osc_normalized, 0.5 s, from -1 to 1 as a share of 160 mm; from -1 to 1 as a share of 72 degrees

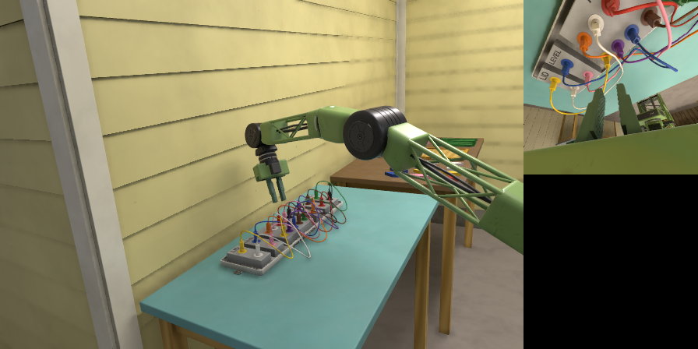R 1006 -271 972, -37 23 -90, -52 -85 -1, 21. Base. Camera 359 766 1400, 55 -80 -26, -83 -55 -8

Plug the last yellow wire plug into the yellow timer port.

[-0.140, -0.002, 0.266, 0.011, 0.027, 0.000, -0.54, 0.000, 0.000, 0.000]
